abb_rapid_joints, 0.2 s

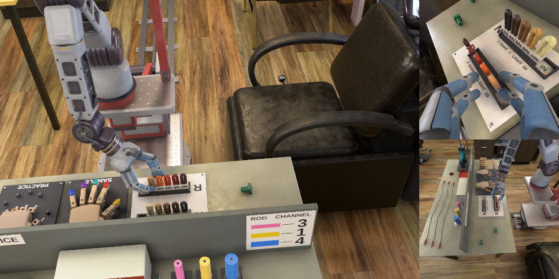R joints 0 32 138 -84 -38 122, 698 150 38, 21 61 -77, 83 -52 -19, 34, tips 18 -25 147, 18 25 147, -18 26 146, -18 -25 147. Torso joints 405. Camera 1620 322 1077, -72 1 -69, 6 100 -5
MoveAbsJ [0.4,32.1,138.1,-83.6,-37.8,122.2], vmax, fine, tool0;
g_MoveTo 34.4;
Set_thumb [18.4,-25.4,146.7];
Set_index [18.4,25.0,146.9];
Set_middle [-18.4,25.9,146.4];
Set_ring [-18.4,-24.8,146.6];
Set_torso [404.7];

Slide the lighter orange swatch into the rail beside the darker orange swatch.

MoveAbsJ [1.2,31.8,138.1,-84.7,-38.1,122.6], vmax, fine, tool0;
g_MoveTo 32.5;
Set_thumb [18.4,-24.4,146.7];
Set_index [18.4,23.5,146.9];
Set_middle [-18.4,25.4,146.8];
Set_ring [-18.4,-23.8,146.7];
